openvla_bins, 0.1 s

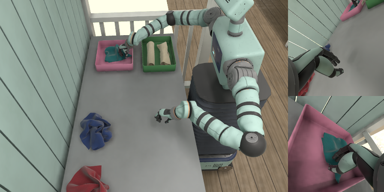R -141 -279 1583, 2 64 76, -80 -45 40, 21, tips 12 22 104, 18 56 106, 3 56 105. L 98 125 1155, -6 62 78, 91 35 -20, 18, tips 13 -24 104, 18 -54 105, 4 -55 105. Base. Camera 1067, -2 -65 -76

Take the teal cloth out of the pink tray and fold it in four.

128 129 128 128 128 128 65 128 128 128 128 128 128 128 128 128 128 128 128 128 128 128 57 128 128 128 128 128 128 128 128 128 128 128 128
